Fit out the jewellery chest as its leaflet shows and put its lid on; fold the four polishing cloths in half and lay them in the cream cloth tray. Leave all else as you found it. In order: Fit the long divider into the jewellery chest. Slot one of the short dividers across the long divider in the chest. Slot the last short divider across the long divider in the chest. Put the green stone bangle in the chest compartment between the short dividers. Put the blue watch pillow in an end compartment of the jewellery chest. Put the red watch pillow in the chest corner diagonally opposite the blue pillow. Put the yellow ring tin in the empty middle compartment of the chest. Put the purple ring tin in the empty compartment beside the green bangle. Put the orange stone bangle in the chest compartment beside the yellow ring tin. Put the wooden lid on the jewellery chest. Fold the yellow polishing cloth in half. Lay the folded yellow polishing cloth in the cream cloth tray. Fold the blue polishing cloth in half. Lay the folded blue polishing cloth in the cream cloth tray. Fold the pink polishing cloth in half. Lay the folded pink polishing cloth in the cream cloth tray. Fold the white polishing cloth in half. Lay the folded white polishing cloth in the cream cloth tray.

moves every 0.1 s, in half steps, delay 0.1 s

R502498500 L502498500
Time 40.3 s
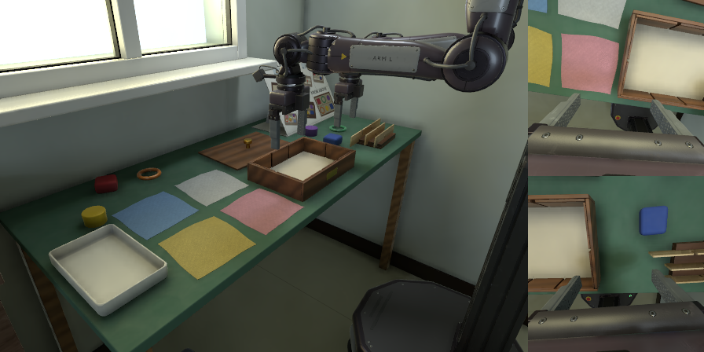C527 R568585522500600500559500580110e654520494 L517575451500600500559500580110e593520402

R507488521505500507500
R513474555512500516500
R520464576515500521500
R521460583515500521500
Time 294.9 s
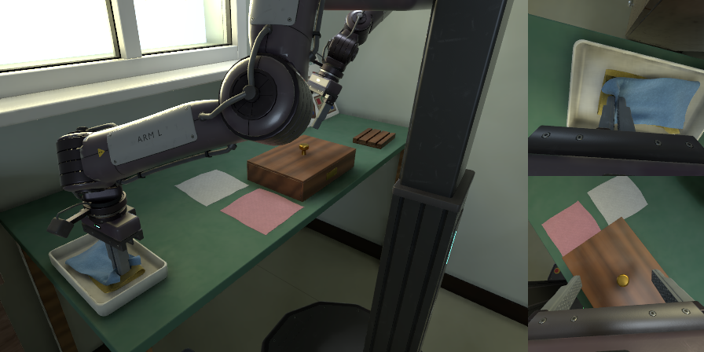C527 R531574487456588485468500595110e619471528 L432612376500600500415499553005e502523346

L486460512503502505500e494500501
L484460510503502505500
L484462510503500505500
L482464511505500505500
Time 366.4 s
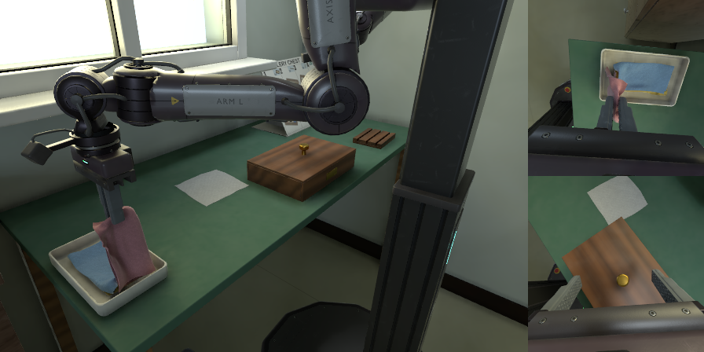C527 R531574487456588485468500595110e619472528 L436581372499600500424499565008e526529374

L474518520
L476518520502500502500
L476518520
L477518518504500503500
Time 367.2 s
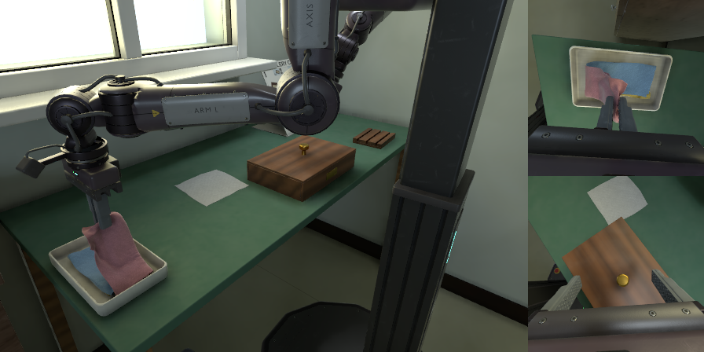C527 R531574487456588485468500595110e619471528 L425590381497600503424496565008e517530378

L481524517502500502500
L481526515504500503500
L481528515
L484528513502500502500
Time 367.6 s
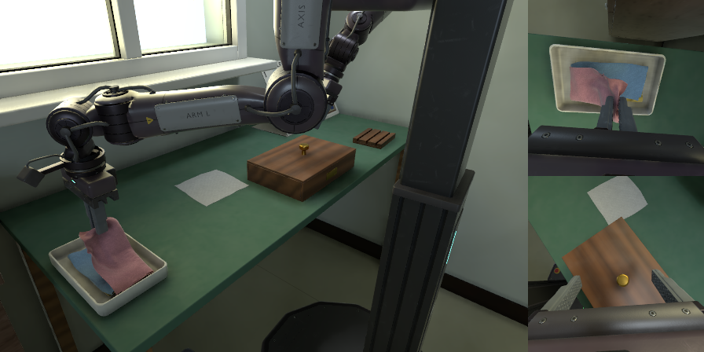C527 R531574487456588485468500595110e619471528 L421596385495600504424493565008e513530380

L484528512501500504500
L486530510
L488530510502500502500
L488532510502500502500
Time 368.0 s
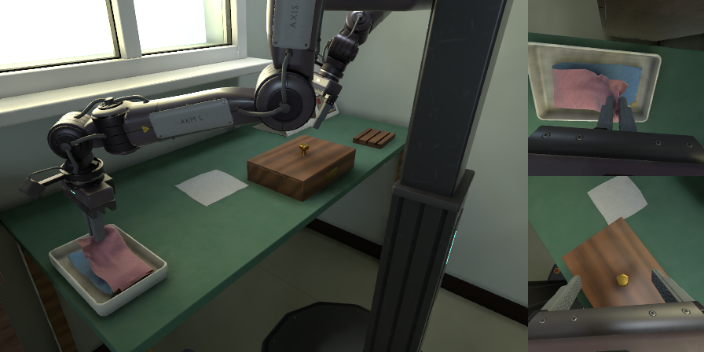C527 R531574487456588485468500595110e619471528 L417603388493600505424491564008e509530383

L489530508502500502500
L493518503
L498504500
hold
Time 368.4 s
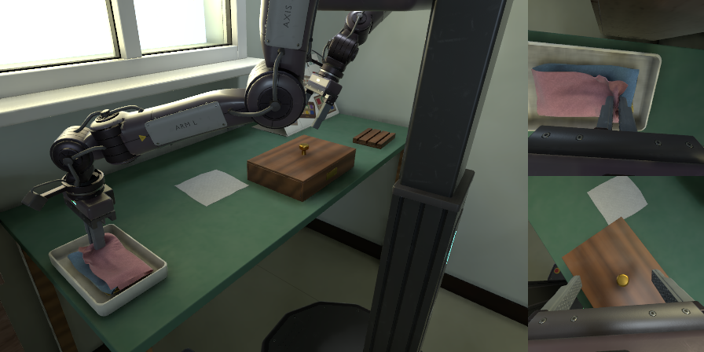C527 R531574487456588485468500595110e619471528 L415609390492600506424490564008e506529384

hold
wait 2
L500500500502500500510
L498500502502500500518
L498498502
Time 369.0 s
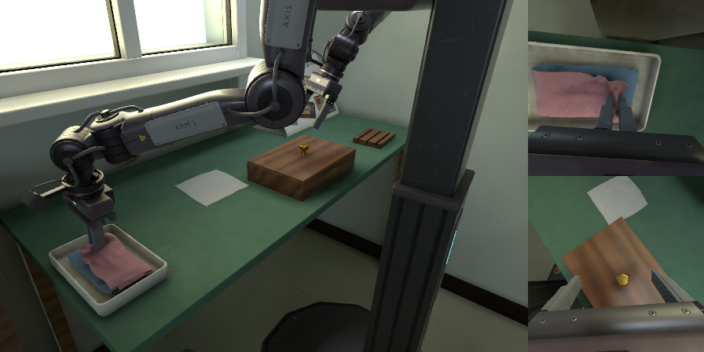C527 R531574487456588485468500595110e619471528 L415609390492599507424490564008e506529384

L498498502500500500522
L496496501
L496496501
L496492501
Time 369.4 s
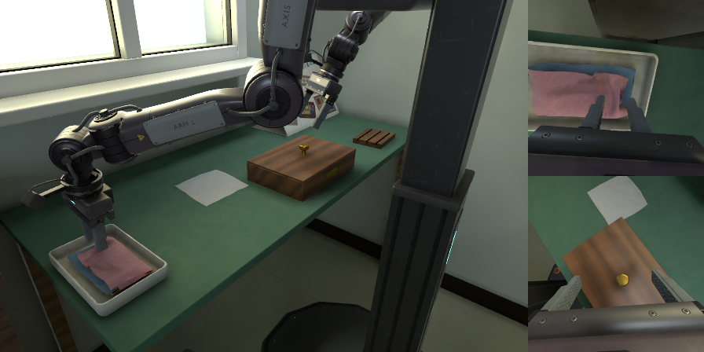C527 R531574487456588485468500595110e619471528 L414608391492599507424489564035e505529385

L495488503
L497482506498500500500
L499476506496502497503
L505468509497506495500
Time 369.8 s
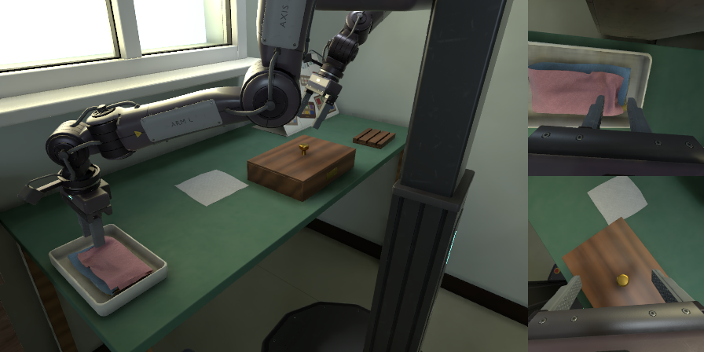C527 R531574487456588485468500595110e619471528 L413606392492599506424490564035e504529384

L510462514495512493505
L518460515495522493500
L522464516497526495500
L516480511498518498500
